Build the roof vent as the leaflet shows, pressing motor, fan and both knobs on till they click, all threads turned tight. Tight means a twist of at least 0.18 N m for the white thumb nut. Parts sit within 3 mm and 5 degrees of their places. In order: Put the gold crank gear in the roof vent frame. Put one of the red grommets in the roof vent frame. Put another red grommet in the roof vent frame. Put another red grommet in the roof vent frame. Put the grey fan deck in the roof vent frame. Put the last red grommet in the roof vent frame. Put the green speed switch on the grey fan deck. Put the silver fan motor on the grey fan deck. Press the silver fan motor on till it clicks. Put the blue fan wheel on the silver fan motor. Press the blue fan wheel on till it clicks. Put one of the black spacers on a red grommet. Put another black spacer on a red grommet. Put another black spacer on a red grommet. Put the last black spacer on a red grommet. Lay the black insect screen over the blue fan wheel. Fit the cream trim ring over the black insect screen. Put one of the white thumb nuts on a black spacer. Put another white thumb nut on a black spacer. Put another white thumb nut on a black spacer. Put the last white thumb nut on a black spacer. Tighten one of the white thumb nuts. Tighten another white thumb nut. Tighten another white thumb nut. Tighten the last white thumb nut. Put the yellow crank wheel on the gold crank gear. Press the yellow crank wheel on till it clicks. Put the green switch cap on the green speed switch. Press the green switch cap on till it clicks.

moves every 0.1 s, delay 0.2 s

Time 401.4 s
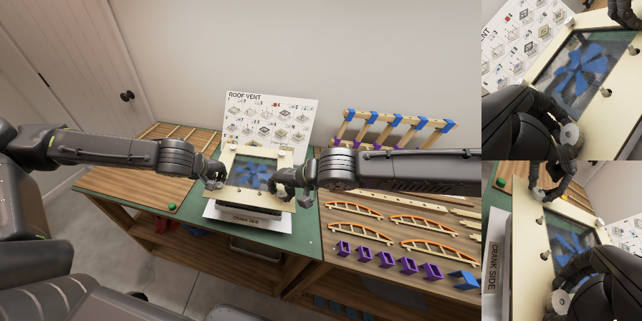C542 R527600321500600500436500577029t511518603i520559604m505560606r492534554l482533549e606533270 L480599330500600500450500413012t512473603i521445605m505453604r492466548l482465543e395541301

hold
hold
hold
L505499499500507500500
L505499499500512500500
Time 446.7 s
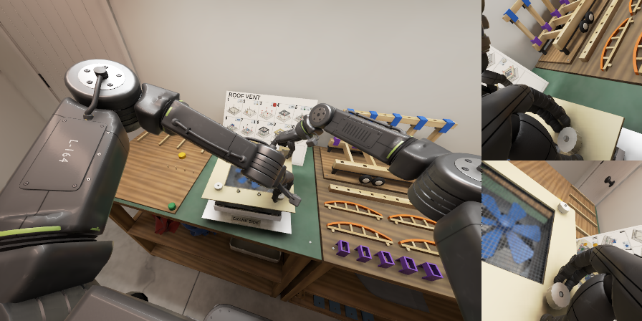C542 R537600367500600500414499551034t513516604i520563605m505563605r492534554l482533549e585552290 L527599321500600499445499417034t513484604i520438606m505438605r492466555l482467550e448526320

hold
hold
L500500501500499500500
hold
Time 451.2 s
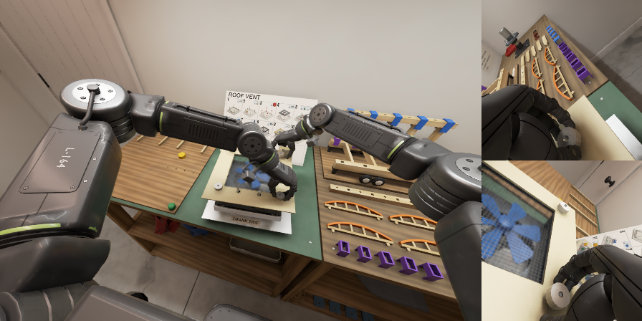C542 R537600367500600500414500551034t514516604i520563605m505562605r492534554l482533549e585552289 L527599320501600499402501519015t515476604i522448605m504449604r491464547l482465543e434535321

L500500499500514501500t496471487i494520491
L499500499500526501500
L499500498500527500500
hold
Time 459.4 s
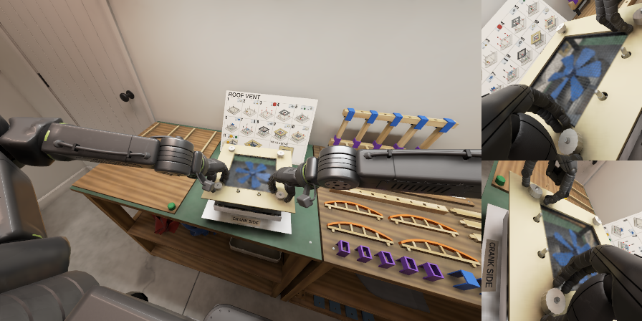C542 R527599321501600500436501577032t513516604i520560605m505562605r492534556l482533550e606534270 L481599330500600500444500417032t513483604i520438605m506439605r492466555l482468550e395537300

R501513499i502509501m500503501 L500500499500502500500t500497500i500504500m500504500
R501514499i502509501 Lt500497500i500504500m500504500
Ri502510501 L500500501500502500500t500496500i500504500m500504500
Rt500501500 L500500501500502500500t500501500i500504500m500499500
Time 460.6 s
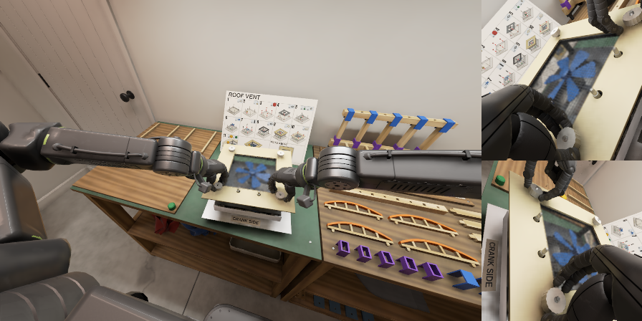C542 R527600321501600500436500577032t513517604i520561605m505563605r492534556l482533550e606535270 L481599329500600500438500421017t513477604i519446605m505447604r492466553l483467548e393540299

Ri502513502m500503502 Lt500472488i498515494m500511495r500500498l500499498
Lt500470486i497517494m500513494r500500498
Ri502514501 Lt499470486i497516494r500500498l500499498
Rt499498501i502515501 Lr500499498
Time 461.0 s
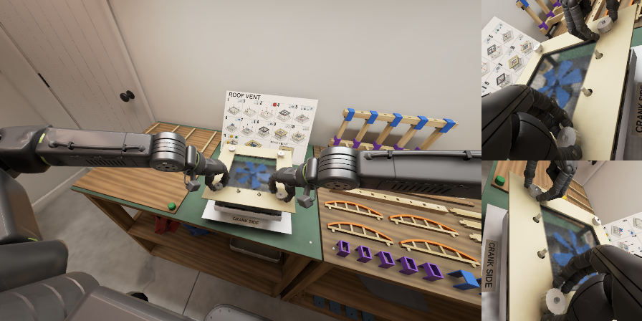C542 R528599321501600500436500577032t513517605i520560605m505562605r492534556l482533550e606535270 L481599329500600500422500438016t516476604i521446605m505448604r492466550l482466545e391541297

Rt499498500 L502500500499501500500l500499498
Rm500504501 L502500499499510500500
R501514499i503516501 L502500499500522500500
Ri503516500 L502500499500523500500t497470487r500499499
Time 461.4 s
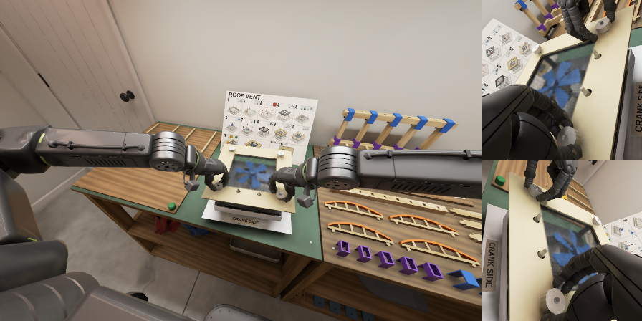C542 R528599321501600500436501577032t512517605i520561605m505562605r492534556l482533550e606534270 L481599329500600500421500438016t516476604i520446605m505448604r492465548l482465543e391541297

Rt500497500 L502500499500517500500
Ri503517500
Lt493470486i497517494m500511495
hold
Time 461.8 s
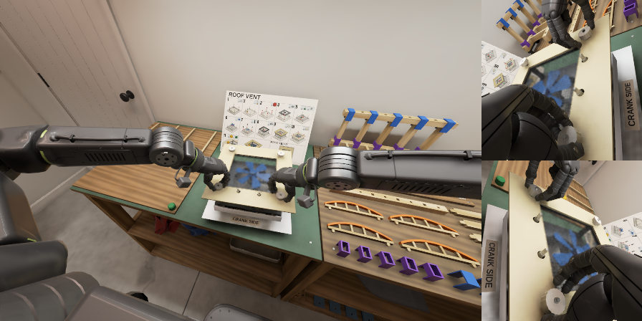C543 R527599321501600500436500577034t512516604i521563605m505562605r492534556l482533550e606534270 L481599329500600500410500456015t519475604i520446605m504450604r492464547l482465543e390542296

Rm500505502
Ri501513501 L502500498500502500500t491471486
Ri501512501 L502500498500511500500
Ri501511501 L502500498500523500500
Rt500497501i501510501 L502500498500524500500t490471486i498518493
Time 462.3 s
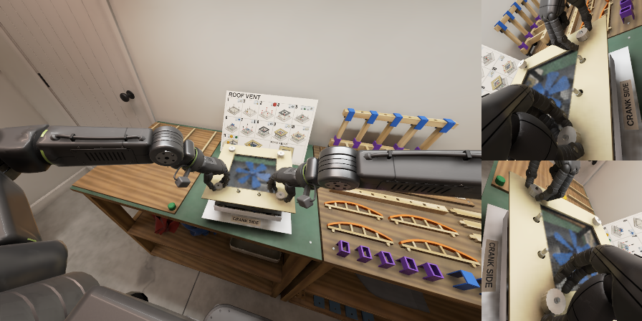C542 R527599321501600500436500577035t512516604i521566605m505562605r492534556l482533550e606534270 L481599329500600500410500457015t518475604i519446605m503450604r492464547l482465543e390542296

hold
Ri500509501 L501500500t489471486i499516494m501513494
Ri500507501m501504502 L501500501499504500500
Rt500495501
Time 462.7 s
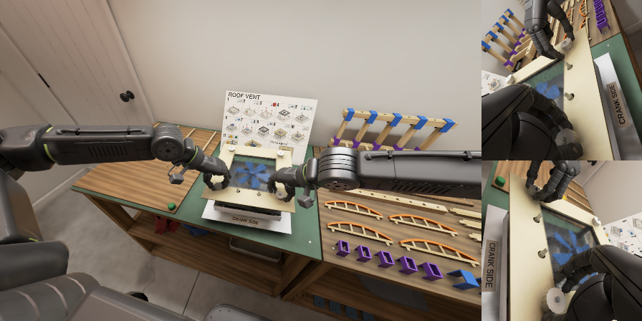C542 R527599321501600501436500577035t512517604i521566606m505563605r492534556l482533550e606535270 L481599329500600500403500476015t517475604i519447605m503448605r492464547l482465543e390543297

Ri500506501 Lt489472486i497512495m501515493
Li497509496m501516492
Ri500505500m501503501 L500500503500501500500
Rt501495500m500499499 L500500503500510500500t491471485i498510495m501517491e504496503
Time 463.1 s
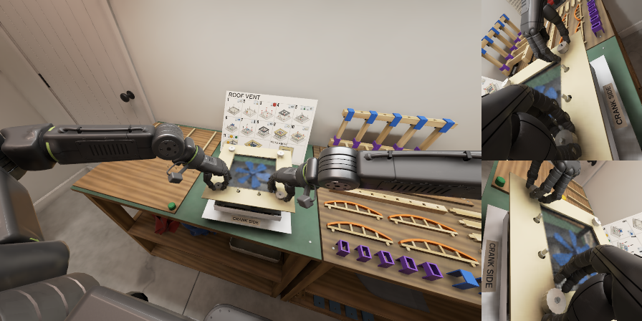C542 R527599322501600501436500577035t512517605i520566606m505564606r492534556l482533550e606535270 L481599328500600499402500479013t516475604i521451604m503447605r492464547l482465543e391543298

Rt502494500i501504500m500497498 L500500503500522500500
Ri501503501m499497498 L500500504500524500500
L501500504i497510496m503518490
Ri501502502m500499500
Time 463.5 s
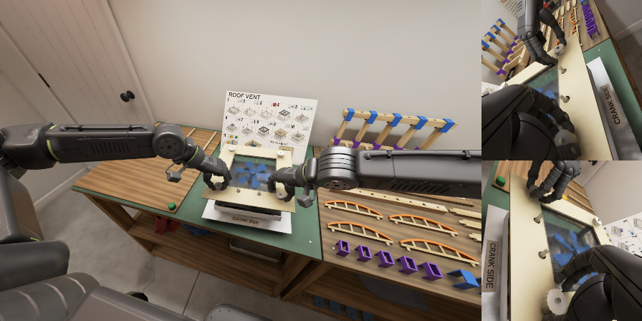C542 R527599322501600500436500577036t512517604i520566605m506564606r492534556l482533550e606535271 L481599328500600499400500490012t516473603i521451604m501447605r492464547l482465543e392542299

hold
Ri500502501 Lm499516492
Ri501500501 Lt492473487i499506498m498515494
Rt501499500i501499500 L500501502
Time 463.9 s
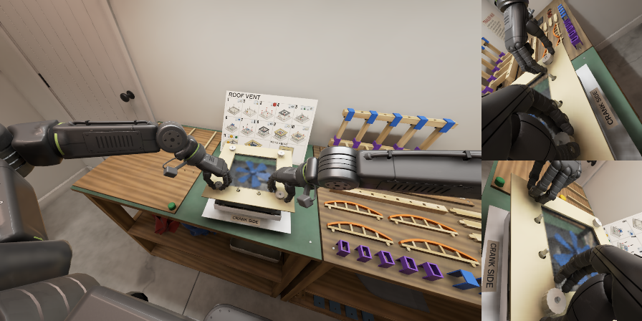C542 R527599322500600501436499577039t513513605i520566606m506563605r492534556l482533550e606535270 L481599328501600499400501501010t514473603i519454603m507446605r492464547l482465543e393542300

Rt501500501i501498500 Li499505498m498517492
Rt501501501i501497500 L501501502m497516492
R501514499
Rt500502500i501496500 Lt493474487i500503499m499519490
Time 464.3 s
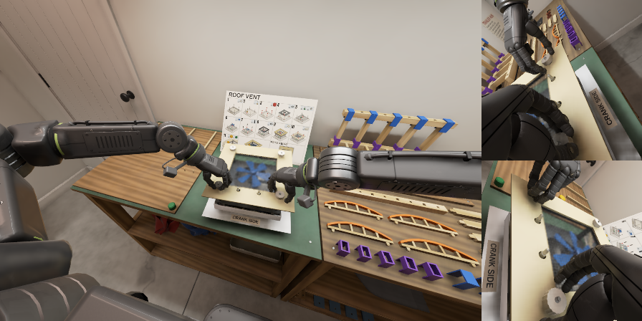C542 R527599322500600501436500577039t513513605i520566606m506563605r492534556l482533550e606535270 L481599328501600499400501501009t513472603i519454603m506446605r492464547l482465543e392543299

Ri501495500 Li501500500m499520490
Rt500503500i501494500 Lt495478490m502518491
Rt501504500 Lt499491497i500499500m505509496
Ri501493500 Lt502501500m501500500
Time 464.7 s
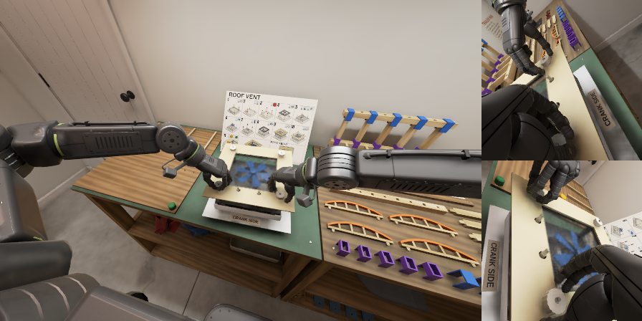C542 R527599322501600501437500577039t513513605i520566606m506563605r492534556l482533550e606535271 L481599328501600499400501501007t510471603i519457602m501445605r492464547l482465543e392543300

Rt500505499i501493500 Lt501501500i499499500m498499500
Rt500506499 Lt500502500i500498500m499498500
Rt500507499i500492500 Li500497501m499498500
Ri500492500 Lt498504500i500494501m499496500
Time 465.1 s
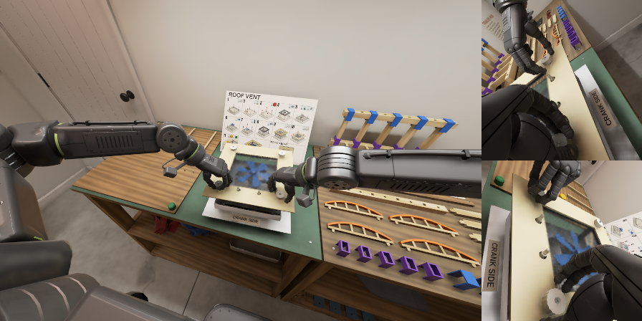C542 R527599322501600500437500577039t513512605i520565605m506563605r492534556l482533550e606534270 L481599328501600499400501501011t513474603i518457601m505444605r492464547l482465543e393543299

Rt500507500i500491500 Lt499509501i501485503m500494500r500501504l500501501
Lt499510501i501481503m501496500r500501503l500502505
Lt500507501r500502506l500501504
Ri500491499 L501500500500499500500t500502500i501495501m501500500l501502503
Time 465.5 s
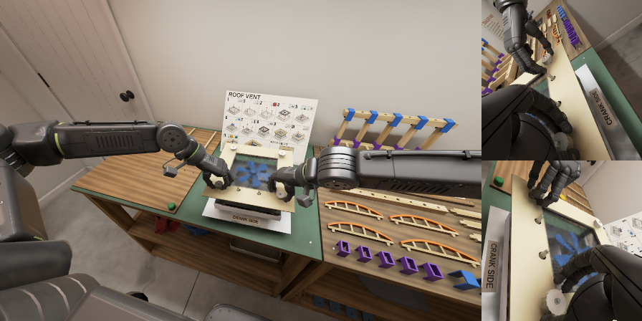C543 R527599322500600501437500577035t513516605i520564606m506563605r492534556l482533550e606535270 L481599328501600499400501501028t512481604i519443604m504438605r492465550l482466544e393542299

Rt499505499 L500500500500486501500r500501504l501501503
Ri500490499 L500499502500470501500l501501503
L500499502500455501500i500501500e491501490
Rt499504500 L501499501500447500500r500500501
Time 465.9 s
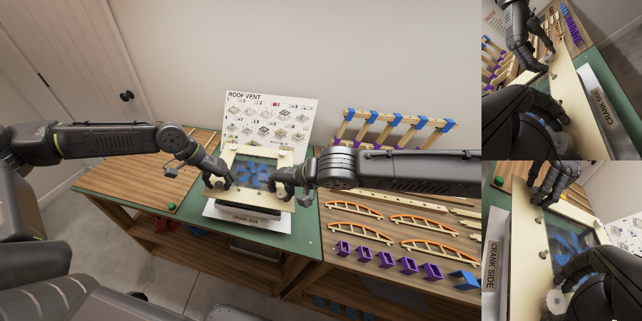C543 R527599321501600500437500577034t513516604i520563605m506563605r492534556l482533550e606534270 L481599328500600499400500495033t512484604i520438605m505438605r492466554l482468548e393542299

L502499501500444500500
L502499501501444499500
Rt499503500i499491499 L502499502501456499500
L501499502502472498500t500500501m500501500
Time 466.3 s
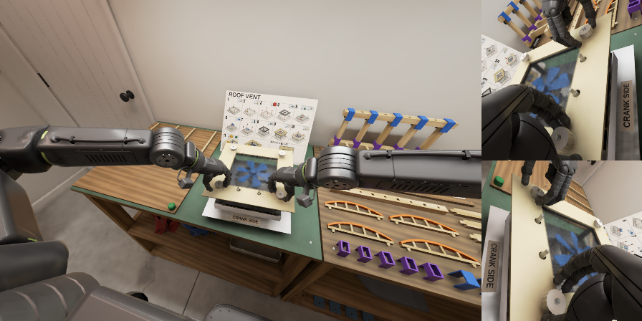C543 R527599322501600500437500577033t513517604i520563605m506563605r492534556l482533550e606534270 L481599329499600499421498438033t512483604i520438605m506437605r492466555l483468550e391542297

Ri499490499 L501499501501487499500
Rt499502500 Lm499502499
Lm499502500
hold
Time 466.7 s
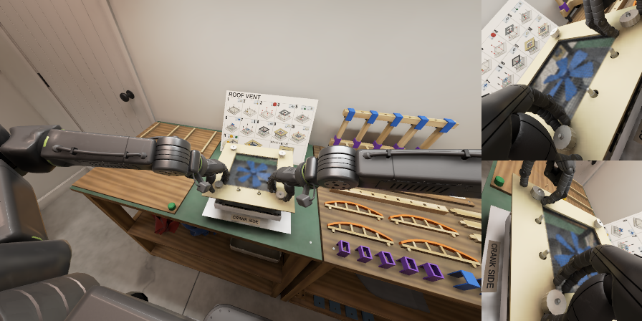C543 R527599322501600500437500577033t512517605i520563605m506563605r492534556l482533550e606534270 L481599329500600500438500421033t512484605i520438605m506438605r492466555l483468550e393542299

L501500500t500497500i500501500m500501500
Rt500502500 L501500503t500494500i500504501m501500500
L501500506
L501500506t500494500i500505500
L501500504500501500500t500495500i500507500
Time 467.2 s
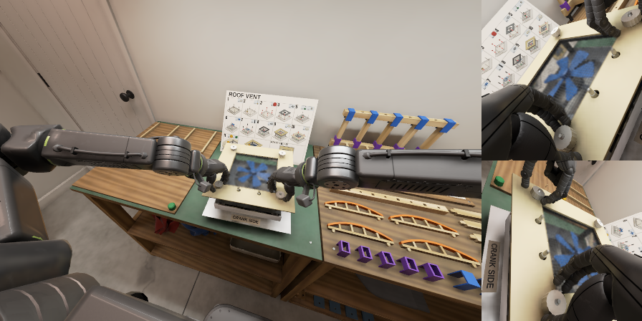C543 R527599321501600500437500577033t512517605i520563605m506563605r492534556l482533550e606534270 L481599329500600500439500421028t512480605i520440606m505438606r492466555l483468550e393542299

L501500502500502500500t500495500i500507500
Rt500501500 L501500501500502500500t501495498i500503499m500502499
L501500500500502500500t502479493i498509496m499510497r500500499l500499499
L501501500500502500500t504466484i497516493m499517494r500500497l500500498
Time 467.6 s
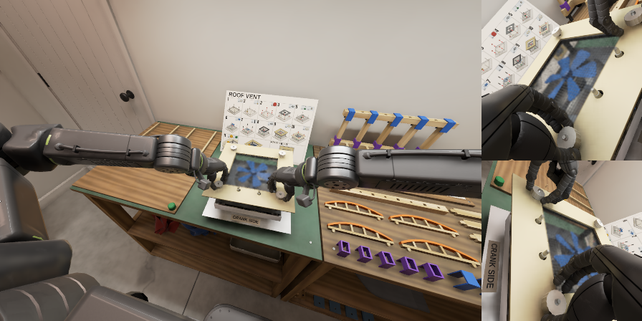C543 R527599322501600500437500577033t512517604i520563605m506563605r492534556l482533550e606534270 L481599331500600500438500422023t512477605i521445606m506438606r492466555l483468550e393542299

L501500500500502500500t505461479i497520492m499518493
L502500501500502500500i497521492m500512495l500500498
L502499501500503500500t505462479i497522491r500500498l501500498
Lr500500498
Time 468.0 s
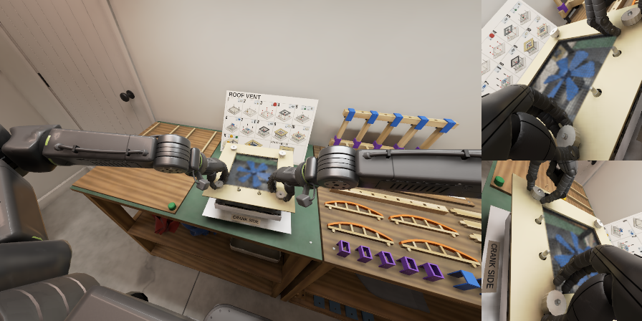C543 R527599322501600500437500577034t512516604i520562605m506563605r492534556l482533550e606534270 L481599331500600499436500423016t513474604i520445605m505447603r492466553l482468548e393542299

L503499500500503500500r500500498l501499498
L503500500500503500500r500500498l500500498e501496500
L503499500500511500500
Rt501501500 L503499499500521500500r500500498l500500498
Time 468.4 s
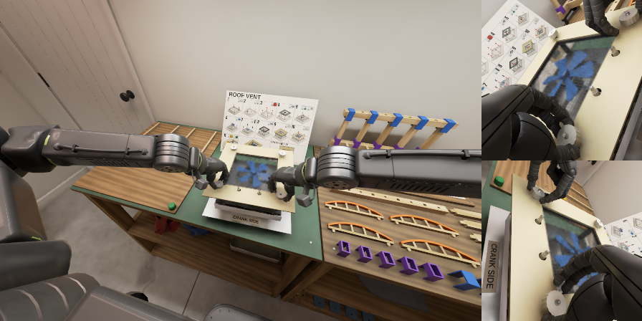C543 R527599322501600500437500577034t512516604i520562605m506563605r492534556l482533550e606534270 L481599331500600499434500425016t513474604i523445605m506447603r492467550l483467545e393542299

L503500499501530500500
Ri500491500 L504499499501534500500
L504499499501528499500r499499499l500499500
hold
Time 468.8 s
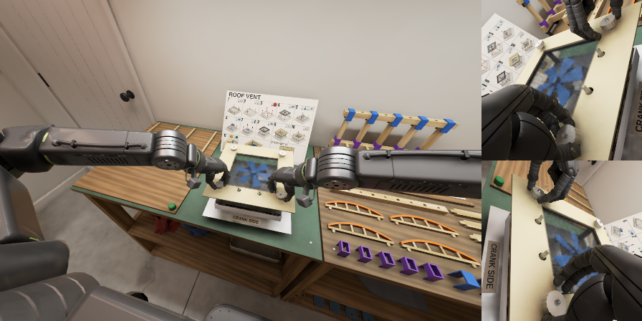C543 R527600322501600500437500577034t512515604i520562605m506563605r492534556l482533550e606535270 L481599330500600499418499443014t516473604i523446605m505447603r492467549l483467543e392542297

Ri500493500 L504499498500509499500
Rt501503500 Lt497463479i494522491r500499499l500499499
Ri500494499
hold
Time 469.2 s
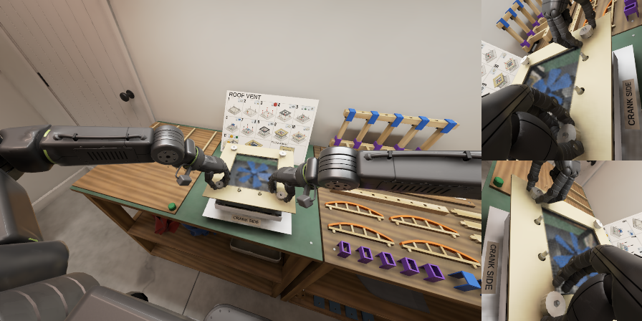C543 R527599321500600501437500577034t513515604i520561606m506563605r492534556l482533550e607535269 L481599330500600499410500456014t519473604i523446605m504448603r491466548l482466544e391542296

Rt501503500 Lt497468484i493518493m500508496r500499500
Ri499494500 L504499498500499500500t497486495i496507498m500503498
L504499498500496500500t500501500i500499500m500499500r500501500
Rt501503500 L503499499500494500500t500501500r500501500
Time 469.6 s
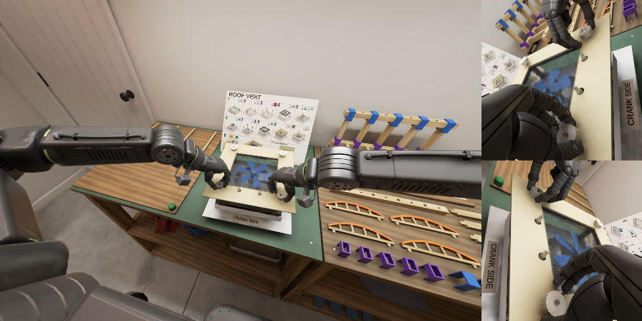C543 R527600321501600500437500577034t513516604i520562605m506563605r492534556l482533550e607535269 L481599330501600499410500456014t519473604i524446605m504448603r492465547l482465543e391543296

Ri500494500 L503499499500492500500t500501500i501498500m501498500
L503499499500492501500t500501500i501498500m501497500
L502499499500493501500t500503500i500495500m501495501l500500501
L503490500500495501500t497508500i498493500m501489501r500500503l500501502
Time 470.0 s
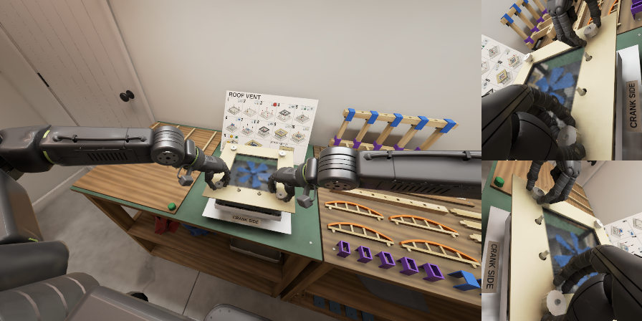C543 R527599321500600501436500577033t512517604i520563606m506563605r492534556l482533550e606535270 L481599331501600499414500449020t519477605i525444605m504445603r492466547l482465543e391542297

L505479502t495508500i497495500m501489502r500501503e504489501
Rt501501500 L518472511500501500500t495505500i496497500m500494501r500501506l500501505e515480511
L536472522500504500500m500500501l500500503e532474525
L555480533500506500500t498499500m500503500l500500502e551474539
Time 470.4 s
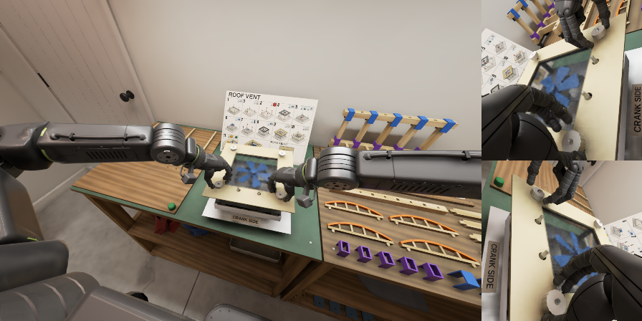C543 R527599322500600501436500577033t512517604i520563606m506563605r492534556l482533550e606535270 L482595332500600499416499446036t515485605i522438605m505435605r492466551l482466545e392540298

Ri500494499 L568490541500508500500r500500502l500500501e566480546
L575499545500509500500l501501503e573489546
L578503547501510499500e577498542
Rt501501501 L579505547501510499500l500500501
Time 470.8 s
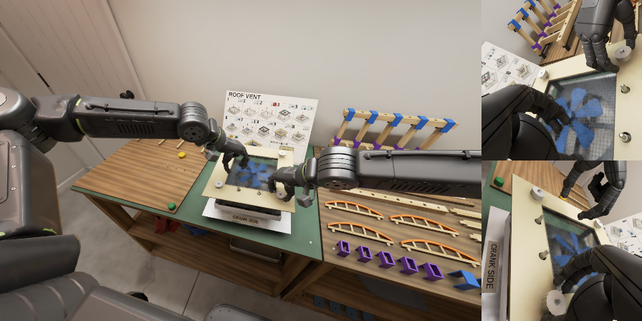C543 R527599321500600500436500577034t513517604i520563605m506563605r492534556l482533550e606534270 L500590343499600499412498452034t513484605i520437605m505437605r492467555l482467548e410532310

Ri499493500 L578506547501509499500l500500501
L576507545501509499500
Rt501500501 L571508542501508499500
L555515532501507499500
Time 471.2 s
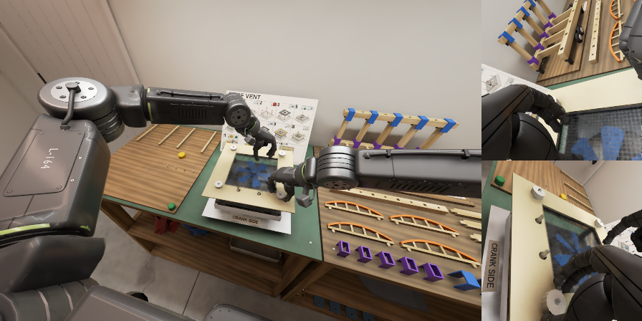C543 R527599321501600500436501577033t513517605i520563605m506563605r492534556l482533550e606534270 L520591356499600498408498461034t513484605i520437605m505438605r492467555l482467550e428534319

L536522520
Rt501499500 L518521510
Ri499492499
Rt501498500 L502507502
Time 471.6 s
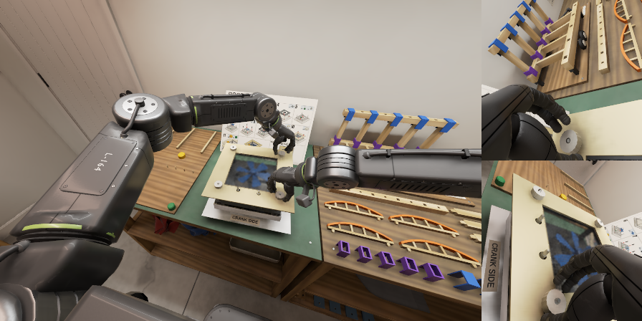C543 R527599321501600500436501577033t513518605i520564605m506563605r492534556l482533550e605534270 L537596366499600499405499468034t513484605i520437605m505438605r492467555l482467550e451544324

hold
Ri499492500
hold
Rt501498500
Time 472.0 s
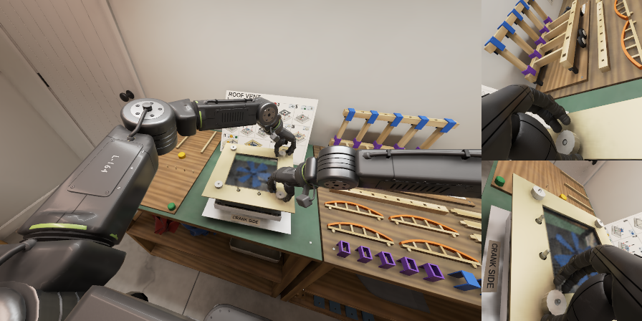C543 R527599321501600500436500577033t512517604i520563605m506563605r492534556l482533550e606534270 L538598366500600499405500468034t513484605i520437605m505438605r492467555l482467550e452545324

hold
Le501496499
L500500499
hold
hold
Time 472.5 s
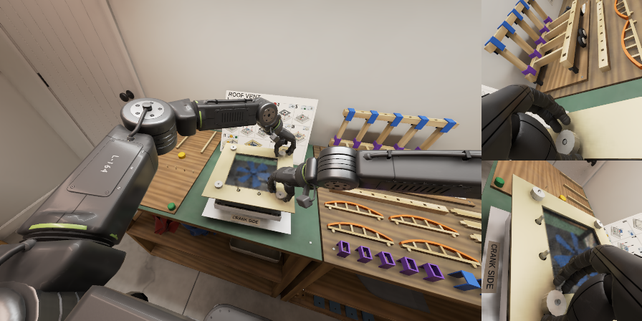C543 R527599321500600501436500577034t512516604i520562605m506563605r492534556l482533550e606535270 L538598366500600500405500468034t513484605i520437605m505438605r492467555l482467550e452545324

Rt501498501 L501500499
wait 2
Ri500493499 L493500499
Rt502498501 L487500497
L489500488
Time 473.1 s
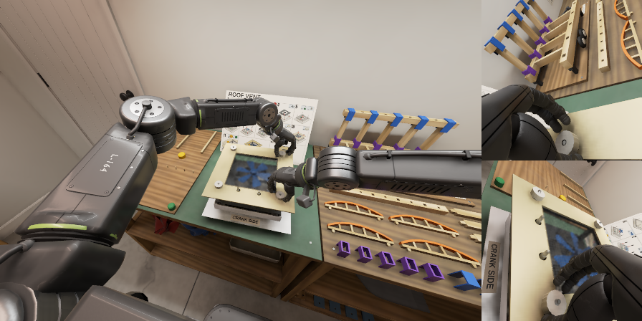C543 R527599321500600501436500577033t512516604i520563605m506563605r492534556l482533550e606534270 L538598366500600499405500468034t513484605i520437605m505438605r492467555l482467550e452544324

L499500481
L516501487
L527501502
L521501523m500505499
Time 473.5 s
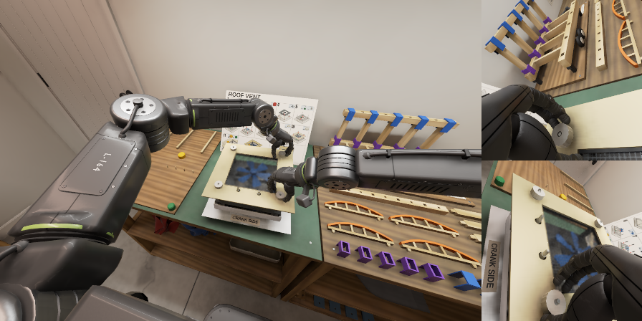C543 R527599321501600500436501577034t513516605i520563605m506563605r492534556l482533550e606534270 L535597363500600500405500468036t513484605i520437605m505433606r492467555l482467550e448542323

Rt501497501 L505501536m500501500
Ri499493500 L482501530
Rt501495500 L468501516t494496499e477501501
L474501496t493493499
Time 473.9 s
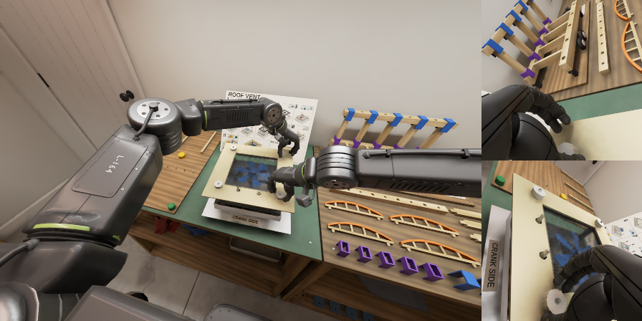C542 R527599321501600500436501577032t513518605i520562605m506563605r492534556l482533550e605534270 L540598368499600499405499468040t520490605i520437605m505438605r492467555l482467550e455547324

L488500479t498498500
L503499469
Ri499497500 L512500467t501500500
L522500480i500507499
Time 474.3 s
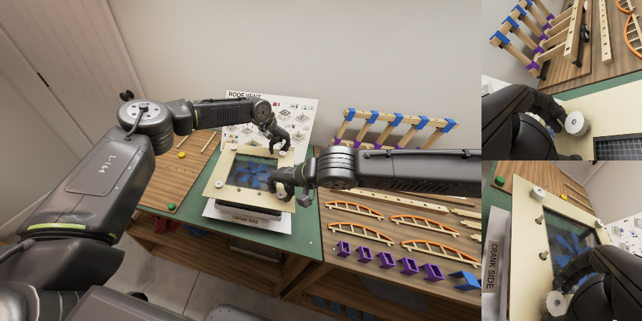C543 R527599321501600500436500577033t512515604i520559605m506563605r492534556l482533550e606534269 L534598369500600500406500467035t512484604i520435606m505438605r492467555l482467550e449545324

Ri499498501 L528500498
Rt502497501 L521500522i500501500m501505499
Ri500498501 L506501536m500501500
L483502530e499510501
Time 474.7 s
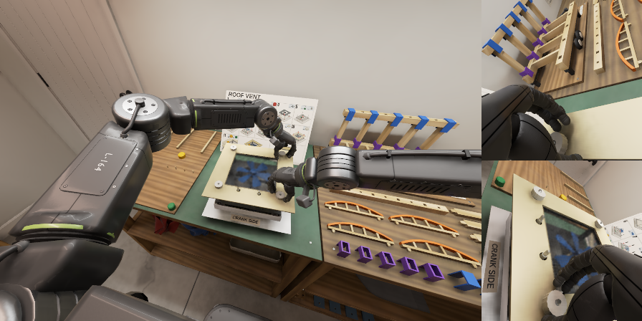C543 R527599321501600500436500577033t512516604i519561605m506563605r492534556l482533550e606534270 L539597362500600500405500467034t513484604i520438605m505437605r492467555l482467550e451543324

L469502516e478500501
L474502496t494492500e472494501
Ri500498500 L488500479t498497500e476490499
L502500469t500499500e485489498
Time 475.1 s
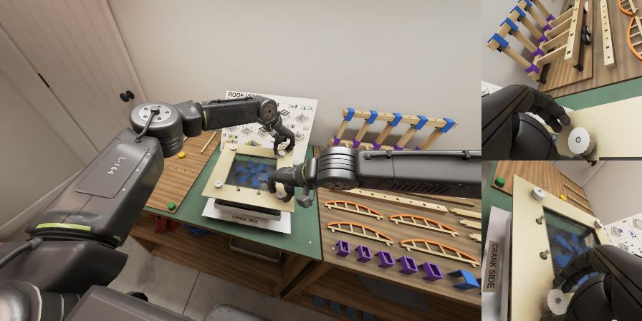C543 R527599321500600500436500577034t513515605i520561605m506563605r492534556l482533550e606534270 L535598371500600499405500468035t513485604i520438605m505438605r492467555l482467550e451546324

Ri500500501 L511500467t500501500e495489498
Rt500499501i500500501 L521500480e512496499
Ri499500501 L528500499t500501500i500504500m501505499e528504499
L521500522i500501500m501505499e533512500
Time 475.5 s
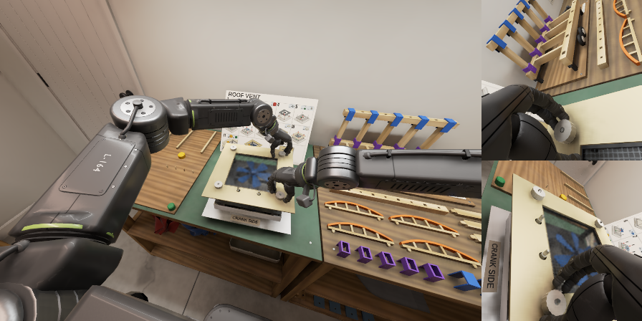C543 R527599321501600500436500577034t514515605i520561605m506563605r492534556l482533550e605534269 L535598364500600500406500467037t512483605i520435606m504433606r492467555l482467550e447543323

Ri500500501 L506501536m500501500
L483502530i500499500
Rt500497500i501500500 L468501516
Ri500499500 L474502497t494492499
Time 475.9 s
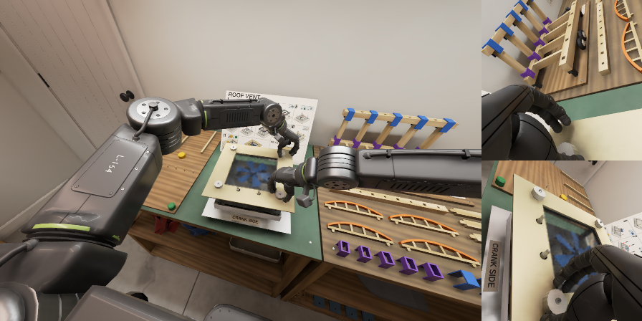C542 R527599321501600500436500577033t513517605i520562606m506563605r492534556l482533550e605534270 L541598367499600499405499468037t517488605i520438605m505438605r492467555l482467550e455545324

Ri500500499 L488501480t499497500
Ri500501500 L502500470t500499500
L511500467
Rt499498500i500501501 L521500481i500506500e514493499
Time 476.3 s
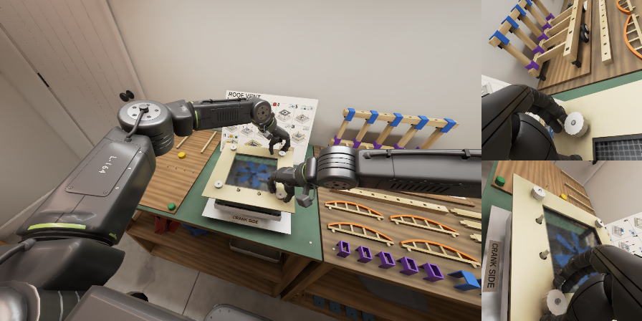C543 R527599321501600499436501577034t513515604i520561605m506563605r492534556l482533550e606534270 L534598368500600500406500467035t512483604i520433606m505438605r492467555l482467550e448545324

Rt499498500 L528500498
L521500522i500501500m501504499
Rt499498501i500501502 L505501536
L482502530
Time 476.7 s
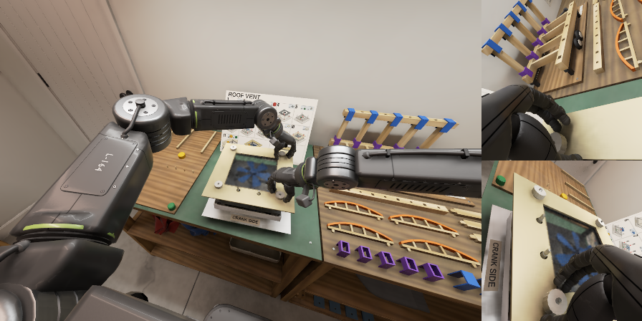C543 R527599321501600500436501577034t513516604i520562604m506563605r492534556l482533550e605534270 L538598362500600500405500467034t512484604i520438606m505437606r492467555l482467550e451543324

L468501516
L474502497t494493499
L488501480e477489499
L502500470t500499500
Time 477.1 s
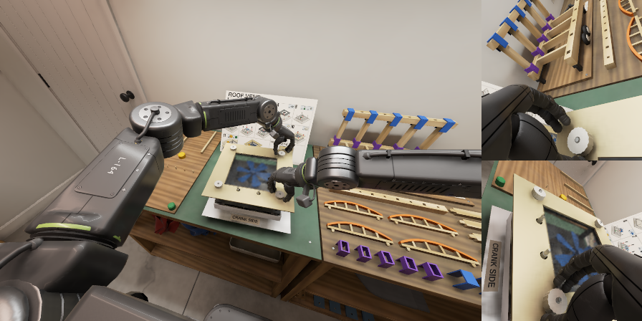C543 R527599321501600500436500577034t513516605i520562605m506563605r492534556l482533550e605534270 L535598371500600499405500467035t513485605i520438606m506438605r492467555l482467550e450547325

L511500467
Ri500503501 L521500481t501501500i500506499
Rt498498500i500503501 L528500499m500505499
L521500523
